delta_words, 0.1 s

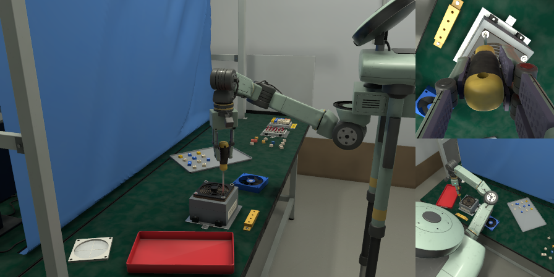R 44 447 1195, 0 100 0, -98 0 -19, 30. Base. Camera 712, -1 31 95, 100 2 0

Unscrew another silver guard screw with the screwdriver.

R left 1 down 2 away 1 ccw 30 close 9 B500500500
